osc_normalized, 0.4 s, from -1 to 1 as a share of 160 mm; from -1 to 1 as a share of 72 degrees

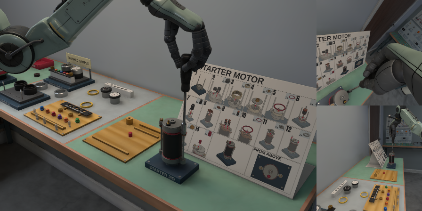R 737 102 331, 0 0 -100, 99 -14 0, 12, tips 15 47 147, 29 68 150, 7 87 151, -18 68 145. Base. Camera 764 -689 580, -10 90 -42, 99 11 -1

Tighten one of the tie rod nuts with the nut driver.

[0.002, 0.000, -0.003, 0.002, -0.001, -0.003, 0.72, -0.053, -0.176, 0.059, -0.013, 0.031, 0.000, -0.016, 0.102, 0.006, -0.008, 0.040, 0.014, 0.000, 0.000, 0.000]
